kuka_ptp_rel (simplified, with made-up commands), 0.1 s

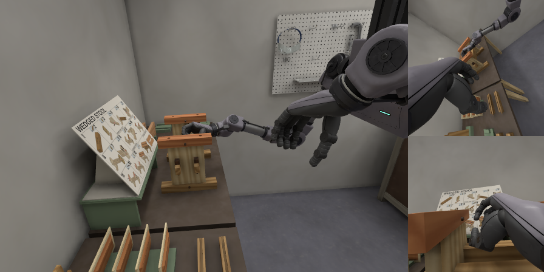R joints 18 13 94 63 -26 -4, 682 -239 1018, 64 65 -40, 70 -29 65, 8, tips 16 30 108, 22 62 110, 5 43 74, -11 40 66, -27 38 59. L joints 40 42 140 92 -108 -13, 411 234 1193, 25 3 -97, -24 97 -3, 57, tips 15 -11 124, 24 -82 126, 5 -82 126, -14 -83 121, -36 -83 109. Torso joints 624. Base. Camera 625 626 1416, -2 -91 -40, -100 5 -5

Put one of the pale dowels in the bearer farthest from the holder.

R: GRIP(8.1)
L: PTP_REL {A1 0.01, A2 0.05, A3 -0.03, A4 0.03, A5 0.02, A6 -0.03}
L: GRIP(56.9)
